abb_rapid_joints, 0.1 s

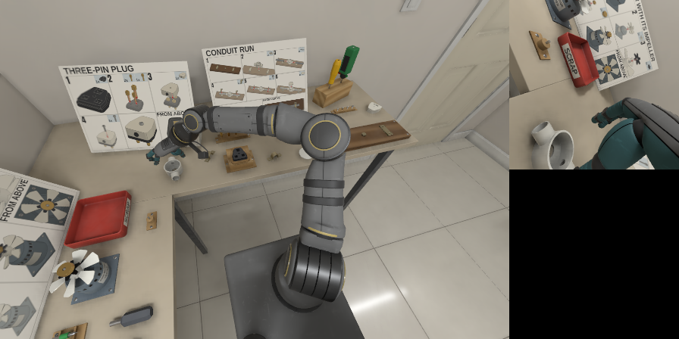R joints -149 -50 -101 96 -28 33 -62, 488 297 85, 37 14 -92, -13 99 10, 75, tips 13 -5 104, 17 81 106, 3 84 105. Torso joints 463. Base. Head -16 53. Camera 11 139 577, 58 -16 -80, -27 -96 0
MoveAbsJ [-148.9,-50.3,-100.9,96.1,-28.1,33.1,-61.6], vmax, fine, tool0;
g_MoveTo 75.0;
Set_thumb [12.6,-4.9,104.4];
Set_index [17.3,81.5,106.5];
Set_middle [3.4,83.8,105.2];
Set_torso [462.9];
Set_base [0.0,0.0,0.0];
Set_head [-15.6,52.9];

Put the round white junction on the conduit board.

MoveAbsJ [-150.8,-53.0,-104.8,97.4,-30.2,28.3,-62.0], vmax, fine, tool0;
g_MoveTo 75.1;
Set_thumb [12.6,-4.9,104.6];
Set_index [17.5,85.3,105.2];
Set_middle [3.4,83.9,105.2];
Set_base [-0.1,0.1,0.0];
Set_head [-15.7,52.9];
